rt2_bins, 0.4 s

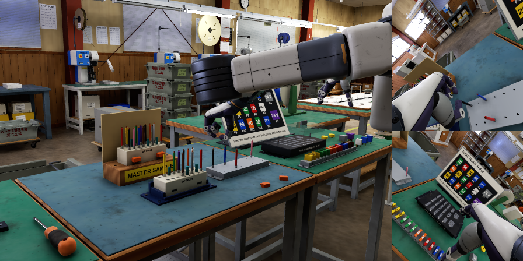R 357 -471 209, 0 0 -100, 100 0 0, 96, tips 15 -12 123, 21 106 124, 4 106 125, -13 107 122, -28 104 102. L 579 26 113, 8 5 -100, -100 2 -8, 6, tips 17 -32 106, 18 -62 108, 6 -44 74, -9 -40 66, -21 -39 60. Base. Camera -24 963 372, 58 -79 -20, -80 -59 2

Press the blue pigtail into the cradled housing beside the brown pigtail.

0 128 128 128 128 128 128 0 128 128 128 128 128 128 128 128 128 128 128 128 128 128 128 126 106 95 129 128 137 239 128 128 128 128 128 128 128 128 128 128 128 128 128 128 128 128 128 128
